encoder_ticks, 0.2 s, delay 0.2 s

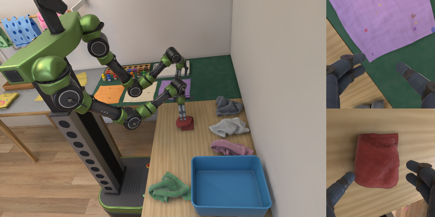R joints -40 30 73 14 -93 126, 517 117 68, 4 -38 -92, 9 -92 39, 84, tips 0 -52 146, 12 50 147, -12 50 147. L joints 22 13 112 -21 -90 -152, 516 435 151, 0 0 -100, 56 83 0, 49, tips 0 34 145, 12 -32 147, -12 -33 147. Torso joints 628. Base. Camera 651 -893 1062, -18 73 -66, 98 9 -17
1598,2385,2881,2211,992,3477,84,0,-52,146,12,50,147,-12,50,147,2293,2192,3321,1808,1027,318,49,0,34,145,12,-32,147,-12,-33,147,628,0,0,2048

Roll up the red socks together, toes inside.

1588,2393,2832,2189,1021,3476,85,0,-52,146,12,50,147,-12,50,147,2293,2192,3320,1808,1027,318,50,0,34,145,12,-33,147,-12,-32,147,628,0,0,2048
